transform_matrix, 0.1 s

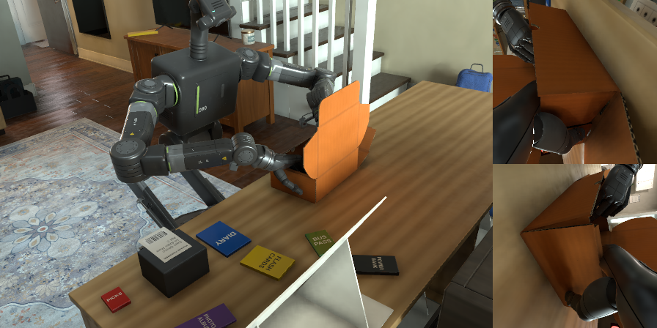R 598 -99 31, 61 13 -78, -11 99 8, 4, tips 15 37 123, 20 56 123, 5 56 124, -13 57 122, -28 58 109. L 570 130 27, 71 8 -70, -12 99 -1, 0, tips 14 -37 124, 24 -48 125, 7 -49 124, -10 -43 56, -22 -42 51. Base. Camera 1282 -980 728, -63 61 -48, 72 69 -6
right matrix: -0.785 -0.111 0.609 0.598 -0.037 0.990 0.133 -0.099 -0.618 0.082 -0.782 0.031; gripper: 0.004; thumb: 0.015 0.037 0.123; index: 0.020 0.056 0.123; middle: 0.005 0.056 0.124; ring: -0.013 0.057 0.122; little: -0.028 0.058 0.109
left matrix: -0.691 -0.120 0.713 0.570 -0.092 0.993 0.078 0.130 -0.717 -0.012 -0.697 0.027; gripper: 0.000; thumb: 0.014 -0.037 0.124; index: 0.024 -0.048 0.125; middle: 0.007 -0.049 0.124; ring: -0.010 -0.043 0.056; little: -0.022 -0.042 0.051
base: 0.000 0.000 0.000

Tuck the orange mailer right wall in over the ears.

right matrix: -0.716 -0.111 0.690 0.600 -0.028 0.991 0.129 -0.099 -0.698 0.073 -0.712 0.021; gripper: 0.000; thumb: 0.018 0.063 0.111; index: 0.020 0.044 0.118; middle: 0.004 0.048 0.121; ring: -0.012 0.053 0.120; little: -0.027 0.056 0.109
left matrix: -0.694 -0.119 0.710 0.570 -0.090 0.993 0.079 0.130 -0.714 -0.009 -0.700 0.025; thumb: 0.018 -0.068 0.109; index: 0.019 -0.033 0.118; middle: 0.004 -0.036 0.116; little: -0.021 -0.042 0.051
